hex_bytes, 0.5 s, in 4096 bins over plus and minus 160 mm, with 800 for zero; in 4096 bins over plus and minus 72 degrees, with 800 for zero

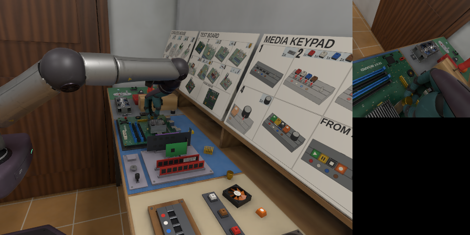R -75 324 780, 1 100 -1, -70 1 71, 9, tips 14 35 124, 24 60 125, 5 57 124, -10 40 61, -21 40 55. Base. Camera 372, 2 38 92, 100 -6 0

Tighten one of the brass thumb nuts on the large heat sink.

81580B80B8087FDE86FFF8077F28017FC80D80A8008008008038147CD7F38087DD800800800
